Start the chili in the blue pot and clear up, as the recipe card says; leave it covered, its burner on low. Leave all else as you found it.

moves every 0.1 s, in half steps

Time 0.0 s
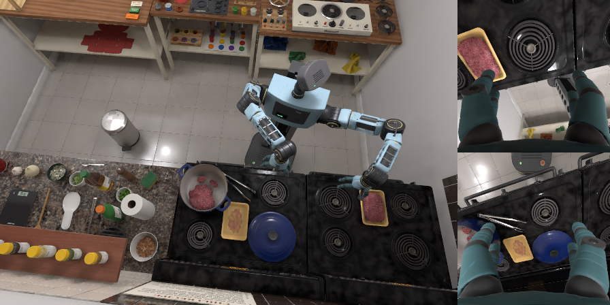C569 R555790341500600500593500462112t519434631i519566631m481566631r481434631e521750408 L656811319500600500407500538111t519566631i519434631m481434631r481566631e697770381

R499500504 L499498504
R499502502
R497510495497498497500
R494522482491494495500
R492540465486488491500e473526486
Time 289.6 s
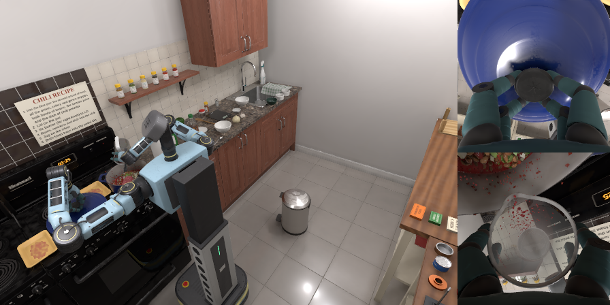C534 R308716584445539574417463458112t519433628i519566629m481560633r481438632e398667585 L295708465491599503535500594029t519523629i519478630m481493628r481508628e335683402

Ri502468505m502442496r502559498 Li502541473m502510495r503491496
Ri502469505m502442496r502559498 Li502541473m502510495r503491496
Ri502469505m502442496r502559498 Li502541473m502510495r503491496
Ri502468505m502442496r502559498 Li502541473m502510495r503491496
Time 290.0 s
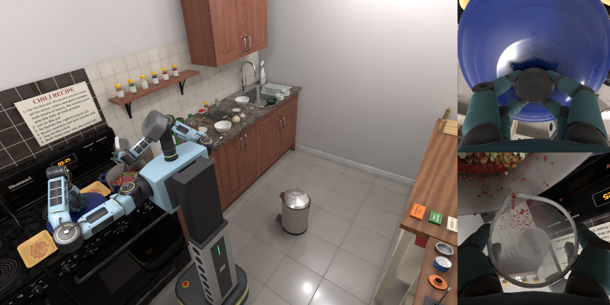C534 R308716584445539574417463458112t519433628i519567629m481560633r481438632e398667585 L295708465491599503535500594029t519523629i519478630m481493628r481508628e335683402

Ri502468505m502441496r502559498 Li502541473m502510495r503491496
Ri502469505m502441496r502559498 Li502541473m502510495r503491496
Ri502469505m502442496r502559498 Li502541473m502510495r503491496
Ri502469505m502442496r502559498 Li502541473m502510495r503491496
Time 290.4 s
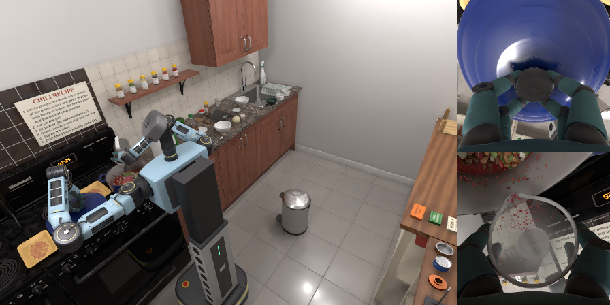C534 R308716584445539574417463458112t519433628i519566629m481560633r481438632e398667585 L295708465491599503535500594029t519523629i519478630m481493628r481508628e335683402

Ri502469505m502442496r502559498 Li502541473m502510495r503491496
Ri502469505m502441496r502559498 Li502541473m502510495r503491496
Ri502469505m502441496r502559498 Li502541473m502510495r503491496
Ri502469505m502442496r502559498 Li502541473m502510495r503491496
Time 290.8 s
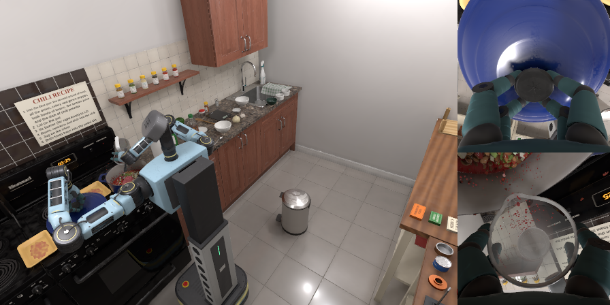C534 R308716584445539574417463458112t519433628i519566629m481560633r481438632e398667585 L295708465491599503535500594029t519523629i519478630m481493628r481508628e335683402

R506498505496502500500i502469505m502442496r502559498 Li502541473m502510495r503491496
R503498510486506499500i502469505m502442496r502559498 Li502541473m502510495r503491496
R500498520472514495500t498519505i502469505m502442496r502559498 Li502541473m502510495r503491496
R499496530457522490500i502469505m502442496r502559498 Li502541473m502510495r503491496
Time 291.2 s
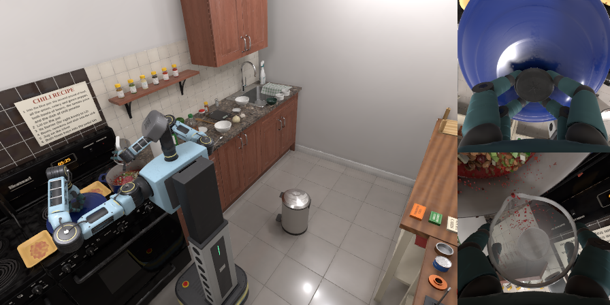C534 R307716586450548572414460467112t519433628i519566629m481560633r481438632e398667586 L295708465491599503535500594029t519523629i519478630m481493628r481508628e335683402

R498494538447526489500i502469505m502442496r502559498 Li502541473m502510495r503491496
R500490540441528488500i502469505m502442496r502559498 Li502541473m502510495r503491496
R504484541439530490500i502469505m502442496r502559498 Li502541473m502510495r503491496
R510476541436530494500i502469505m502442496r502559498 Li502541473m502510495r503491496
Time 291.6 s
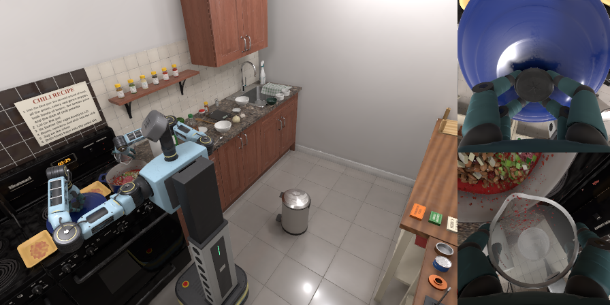C534 R307715593466574558408461497112t519433628i519566629m481560633r481438632e398669587 L295708465491599503535500594029t519523629i519478630m481493628r481508628e335683402

R514472538436530496500i502469505m502442496r502559498 Li502541473m502510495r503491496
R516468538438528500500i502469505m502442496r502559498 Li502541473m502510495r503491496
R519468532438528502500i502469505m502442496r502559498 L509488509500502502500i502541473m502510495r503491496
R521466530439530506500i502469505m502442496r502559498 L511490529500504502500i502541473m502510495r503491496
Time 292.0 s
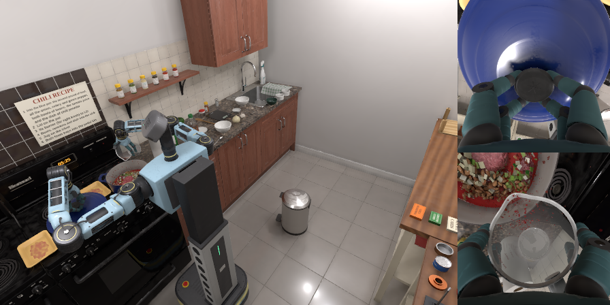C534 R309711598475592530410466527112t519433628i519566629m481560633r481438632e399670589 L295708466490599503535500594029t519523629i519478630m481493628r481508628e334683402

R523460527439530508500i502469505m502442496r502559498 L518492562500510502500i502541473m502510495r503491496
R526452525439530510500i502469505m502442496r502559498 L522492599500516500500i502541473m502510495r503491496
R528446521438528512500i502469505m502441496r502559498 L527494625498522500500i502541473m502510495r503491496
R529444515440528516500i502469505m502441496r502559498 L530496640498524498500i502541473m502510495r503491496
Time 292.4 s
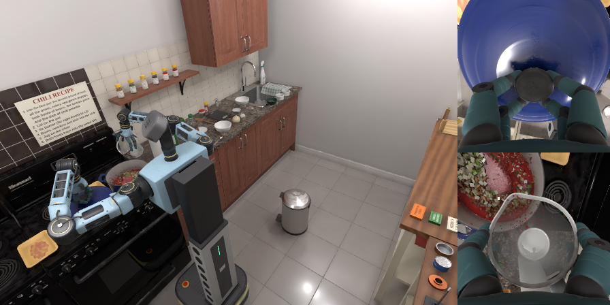C534 R312703601472596499419477554112t519433628i519566629m481560633r481438632e401670591 L298709482491600503544501590029t519523629i519478630m481493628r481507628e325683411

R529454507440530520500i502469505m502442496r502559498 L530496642498524498500i502541473m502510495r503491496
R528474499441530522500i502469505m502442496r502559498 L532496642500524498500i502541473m502510495r503491496
R530494497443530524500i502469505m502441496r502559498 L532496640500524500500i502541473m502510495r503491496e440496631
R532506497447532525500i502469505m502441496r502559498 L532498640500524500500i502541473m502510495r503491496e455486626
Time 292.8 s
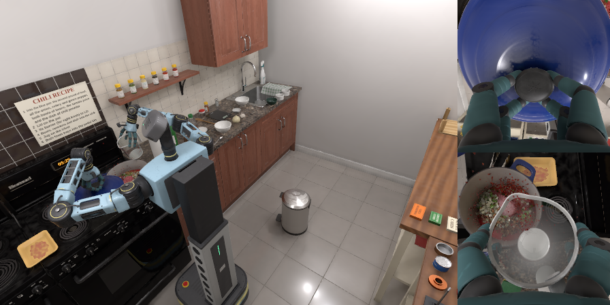C534 R315699601457587474433489573112t519433628i519566629m481560633r481438632e409674600 L302711507494600502556501583029t519523629i519478630m481493628r481507628e311684432

R544508504453536523500i502469505m502441496r502559498 L532496640500524500500i502541473m502510495r503491496e467478627
R559504516466546519500i502469505m502441496r502559498 L530496642500524500500t500474490i500538480m500523483r500478484e479472629
R577496530478554514500i502469505m502441496r502559498 L530494642500524500500e491466630
R590494541489562507500i502469505m502441496r502559498 L530496640500522500500e503470633
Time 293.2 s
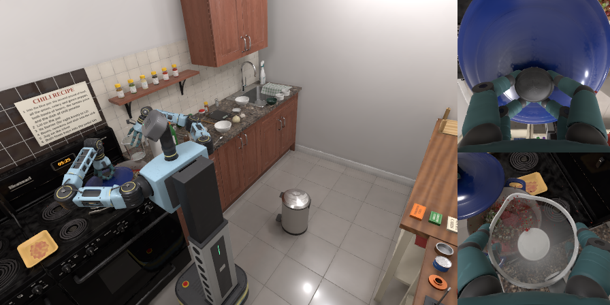C534 R324700605440576473457499590112t519433628i519566629m481560633r481438632e427683611 L307713532496600502568502574029t519523629i519478630m481495627r481506627e307680454

R598492548496566504500i502469505m502441496r502559498 L530494638500522500500e513480632
R599494552500568502500i502469505m502441496r502559498 L530494638502524500500e524486637
R597494554500568500500i502469505m502441496r502559498 L528496638502524498500e537490634
R595498556500568500500i502469505m502441496r502559498 L527500633502524498500e549492632
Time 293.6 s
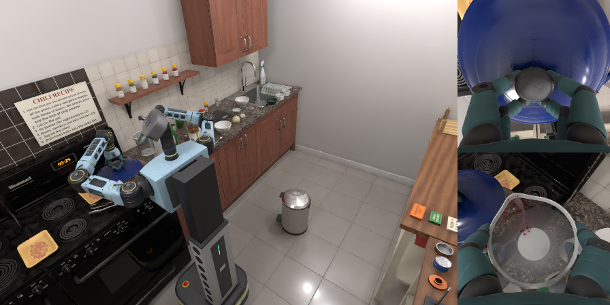C534 R340699615433574499497499600112t519433628i519566629m481560633r481438632e448682616 L311715556498600501577501564029t519523629i519478630m481495627r481506626e310677477

R595498558500570500500i502469505m502441496r502559498 L523508613502518500500e551496614
R597500556500570500500i502469505m502441496r502559498 L515524572502512502500e535506568
R601500555500570500500i502469505m502441496r502559498 L507528531502506502500e517508532
R605502551500570500500i502469505m502441496r502559498 L502518502
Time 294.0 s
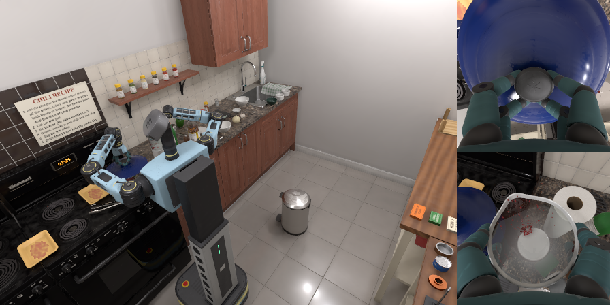C534 R357700627438574525538500593112t519433628i519566629m481560633r481438632e462682615 L314720569498600501582501558029t519523629i519478630m481495627r481506626e317678492

R600502546500564498500i502469505m502441496r502559498
R585502537500554498500i502469505m502441496r502559498
R559502528500538498500i502469505m502441496r502559498
R533500515i502469505m502441496r502559498
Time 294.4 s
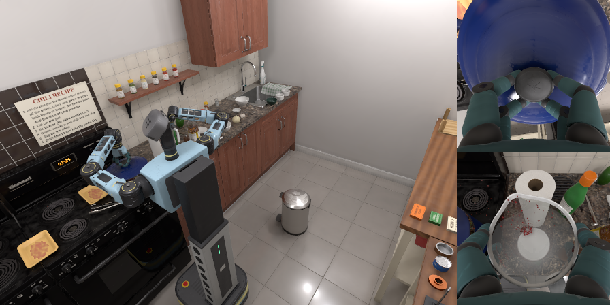C534 R370700634448574543564500577112t519433628i519566629m481560633r481438632e472682613 L314721569498600501582501558029t519523629i519478630m481495627r481506626e316679492

Ri502469505m502441496r502559498
Ri502469505m502441496r502559498
R503496492i502469505m502441496r502559498
Ri502469505m502441496r502559498
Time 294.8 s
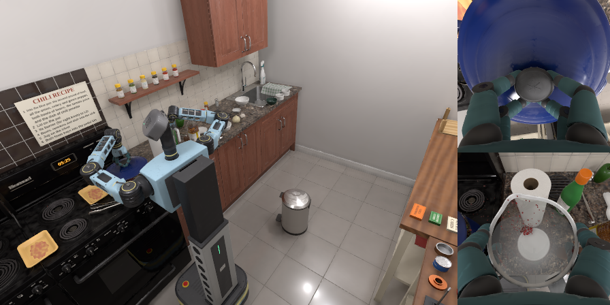C534 R371701635449575543565499576112t519433628i519566629m481560633r481438632e472682612 L313721569498600501582501558029t519523629i519478630m481495627r481506626e316679492

Ri502469505m502441496r502559498 L503486494
Ri502469505m502441496r502559498
Ri502469505m502441496r502559498
Ri502470505m502441496r502559498 L501490494
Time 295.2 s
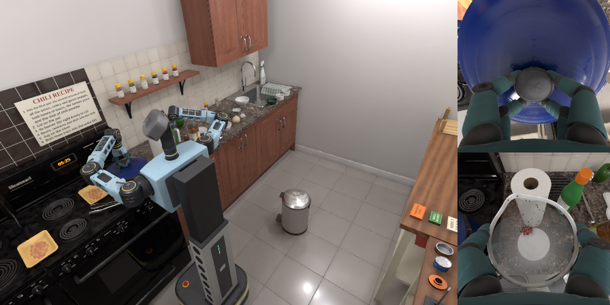C534 R371701634449575543565499576112t519433628i519566629m481560633r481438632e472682612 L313721569498600501582501558029t519523629i519478630m481495627r481506626e316679492

Ri502470505m502441496r502559498 L501494492504502502500
Ri502470505m502441496r502559498 L499502490506502503500
Ri502470505m502441496r502559498 L499508488508504503500
Ri502470505m502441496r502559498 L501514490
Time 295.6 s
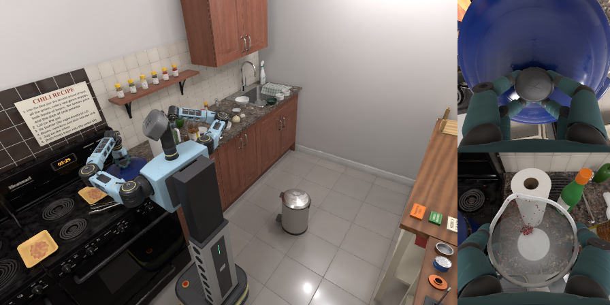C534 R371701634449575543565499576112t519433628i519566629m481560633r481438632e472682612 L313723568497600503582500557029t519523629i519478630m481495627r481506626e315680490

Ri502470505m502441496r502559498 L501516492
Ri502470505m502441496r502559498 L503514494
Ri502470505m502441496r502559498 L502508496
Ri502470505m502441496r502559498
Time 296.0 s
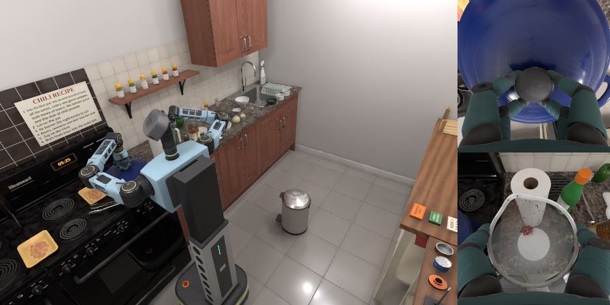C534 R371700634449574543565500576112t519433628i519566629m481560633r481438632e472682612 L313726568495600504583502556029t519523629i519477629m481495627r481506627e315681489

Ri502470505m502441496r502559498
Rt499519505i502470505m502441496r502559498 L498502496
Ri502470505m502441496r502559498
Ri502470505m502441496r502559498
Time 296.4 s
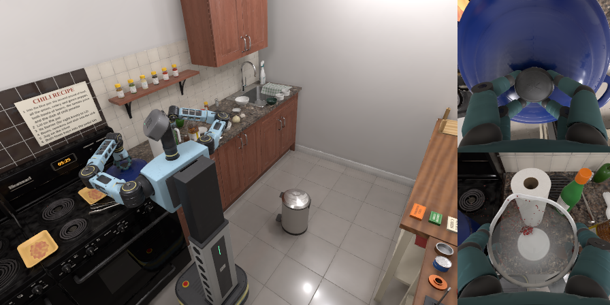C534 R371701634449574543565499576112t519433628i519566629m481560633r481438632e472682613 L313727568495600505583502556029t519523629i519478629m481495627r481506627e315682489

Ri502470505m502441496r502559498
Ri502470505m502441496r502559498
Ri502470505m502441496r502559498
Ri502470505m502441496r502559498 L499500494501500494500
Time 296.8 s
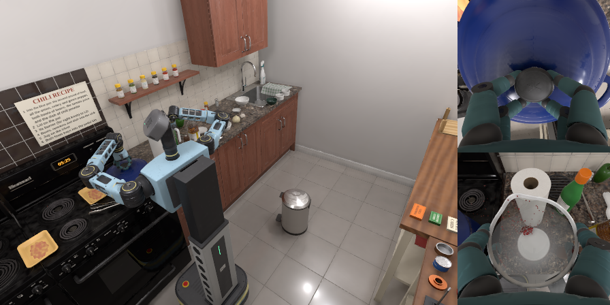C534 R371701634449574543565499576112t519433628i519566629m481560633r481438632e472682613 L313727568495600505583502556029t519523629i519478629m481495627r481506627e315682489

Ri502470505m502441496r502559498 L499498494
Ri502470505m502441496r502559498 L501494494499500492500
Ri502470505m502441496r502559498 L500488496499500490500
Ri502470505m502441496r502559498 L500490496
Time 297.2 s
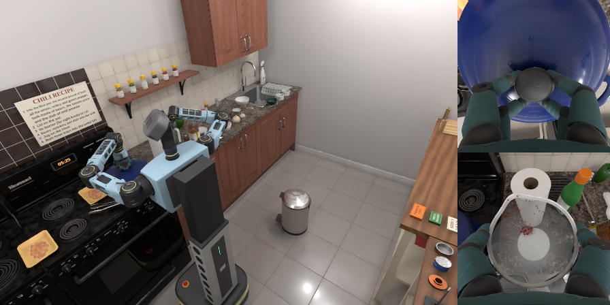C534 R371701634449575543565499576112t519433628i519566629m481560633r481438632e472682613 L313726568496600504583501556029t519523629i519478629m481495627r481507627e315682489

Ri502470505m502441496r502559498 L500500496
Ri502470505m502441496r502559498 L503510494
Ri502470505m502441496r502559498 L503516494i500537482m500521485
Ri502470505m502441496r502559498 L501516494
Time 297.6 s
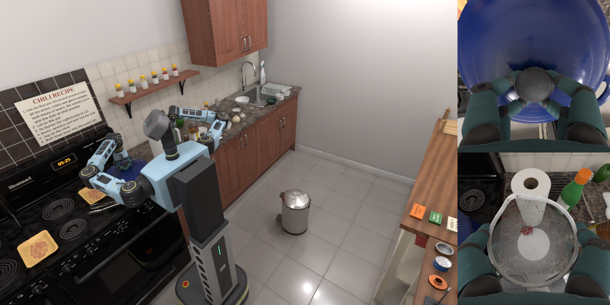C534 R371700634449574543565499576112t519433628i519566629m481560633r481438632e472682613 L313727568496600505583500556029t519523629i519477629m481495626r481506626e315682489

Ri502470505m502441496r502559498 L498516496499500492500
Ri502470505m502441496r502559498 L498510496
Ri502470505m502441496r502559498
Ri502470505m502441496r502559498
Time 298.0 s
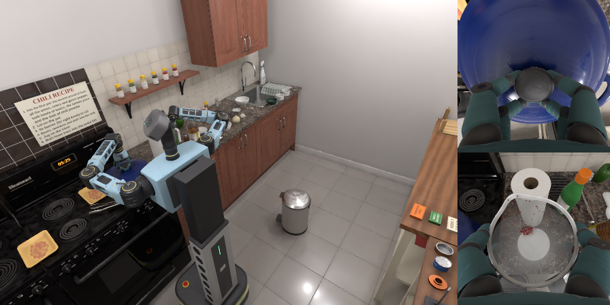C534 R371700634449574543565499576112t519433628i519566629m481560633r481438632e472682613 L313727568497600505583500556029t519523629i519477629m481495626r481506626e315682489

Ri502470505m502441496r502559498
Ri502470505m502441496r502559498
Ri502470505m502441496r502559498
Ri502470505m502441496r502559498
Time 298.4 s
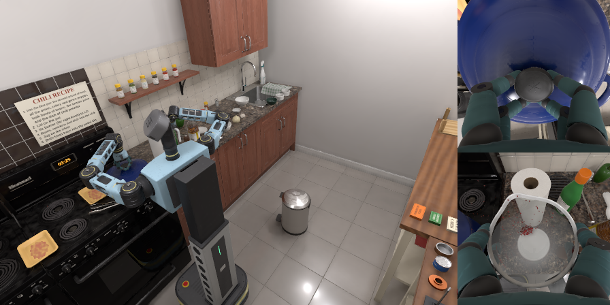C534 R371700634449574543565499576112t519433628i519566629m481560633r481438632e472682613 L313727568497600505583500556029t519523629i519477629m481495626r481506626e315682489

Ri502470505m502441496r502559498
Ri502470505m502441496r502559498
Ri502470505m502441496r502559498
Ri502470505m502441496r502559498
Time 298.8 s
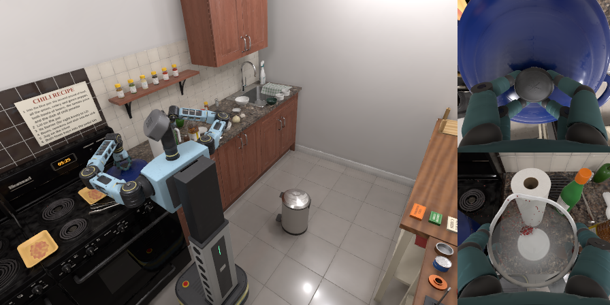C534 R371700634449574543565499576112t519433628i519566629m481560633r481438632e472682613 L313727568497600505583500556029t519523629i519477629m481495626r481506626e315682489

Ri502470505m502441496r502559498
Ri502470505m502441496r502559498
Ri502470505m502441496r502559498
Ri502470505m502441496r502559498
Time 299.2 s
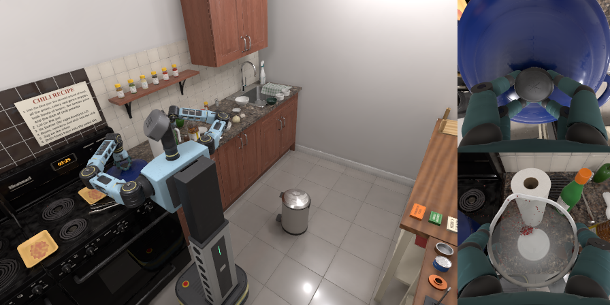C534 R371700634449574543565499576112t519433628i519566629m481560633r481438632e472682613 L313727568497600505583500556029t519523629i519477629m481495626r481506626e315682489

Ri502470505m502441496r502559498
Ri502470505m502441496r502559498
Ri502470505m502441496r502559498
Ri502470505m502441496r502559498
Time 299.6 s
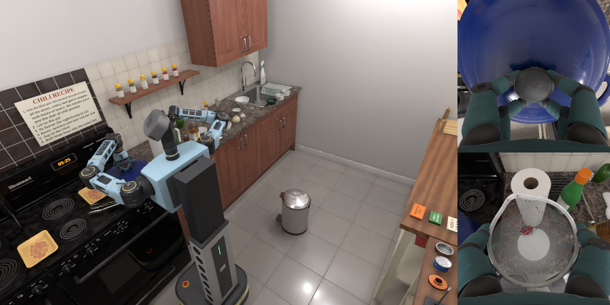C534 R371700634449574543565499576112t519433628i519566629m481560633r481438632e472682613 L313727568497600505583500556029t519523629i519477629m481495626r481506626e315682489

Ri502470505m502441496r502559498
Ri502470505m502441496r502559498
Ri502470505m502441496r502559498
Ri502470505m502441496r502559498
